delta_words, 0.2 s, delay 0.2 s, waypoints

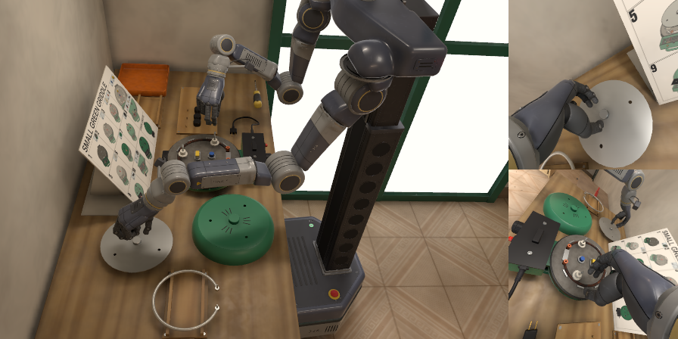R -59 938 1215, 0 100 1, -26 2 -96, 28, tips 15 25 124, 24 68 125, 6 69 126, -10 40 66, -22 39 60. L -247 1018 786, 0 100 -1, 97 0 26, 36, tips 15 -21 124, 24 -72 125, 6 -71 125, -10 -40 65, -21 -39 59. Base. Camera 1092, 5 69 72, 100 -8 0

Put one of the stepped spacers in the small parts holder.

R right 3 down 15 near 32 tipnear 1 ccw 4 open 1t500500500i500500500m500500500r500500500l500500500 L right 46 up 32 away 7 cw 12 close 1t500499500i500500500m500500500r500500500l500500500 B500500500
